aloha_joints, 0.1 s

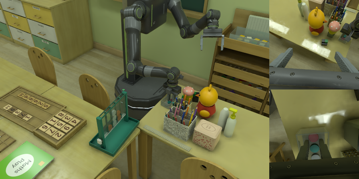R joints 16 25 88 -154 103 -82, 488 -373 538, 0 0 -100, 100 -9 0, 25. L joints 57 -21 81 14 -104 145, 611 -123 842, 29 -51 -81, -92 -37 -10, 110. Torso joints 494. Camera 1056 -1510 1580, -48 63 -60, 81 59 -2
[1.001, -0.358, 1.412, 0.237, -1.818, 2.523, 1.00, 0.277, 0.442, 1.543, -2.694, 1.806, -1.423, 0.23, 0.494]

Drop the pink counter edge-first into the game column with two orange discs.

[1.001, -0.357, 1.412, 0.237, -1.817, 2.523, 1.00, 0.275, 0.436, 1.545, -2.698, 1.803, -1.423, 0.25, 0.494]
